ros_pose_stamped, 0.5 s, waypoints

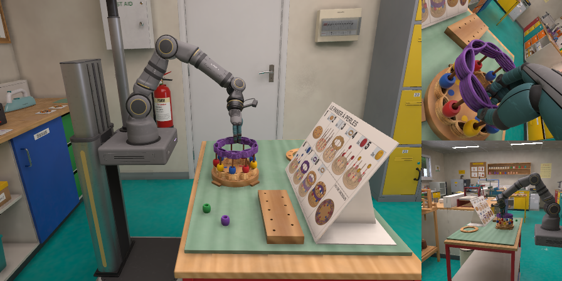R 467 -127 134, 1 -7 -100, -11 -99 7, 7, tips 12 30 104, 20 50 105, 6 49 105. Base. Camera 438 -1157 495, -7 94 -33, 100 6 -3
pose: {position: {x: 0.4674, y: -0.1271, z: 0.1336}, orientation: {x: 0.998, y: -0.054, z: 0.005, w: 0.037}}
gripper: {position: 0.0072}
thumb: {thumb_x: 0.0122, thumb_y: 0.0300, thumb_z: 0.1039}
index: {index_x: 0.0201, index_y: 0.0505, index_z: 0.1049}
middle: {middle_x: 0.0057, middle_y: 0.0490, middle_z: 0.1050}
base: {forward: 0.0000, left: 0.0000, turn_left: 0.000}

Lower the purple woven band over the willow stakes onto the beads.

pose: {position: {x: 0.4673, y: -0.1273, z: 0.1229}, orientation: {x: 0.996, y: -0.078, z: 0.003, w: 0.048}}
gripper: {position: 0.0000}
thumb: {thumb_x: 0.0135, thumb_y: 0.0393, thumb_z: 0.1007}
index: {index_x: 0.0189, index_y: 0.0455, index_z: 0.1030}
middle: {middle_x: 0.0045, middle_y: 0.0435, middle_z: 0.1024}
base: {forward: 0.0001, left: 0.0002, turn_left: 0.000}
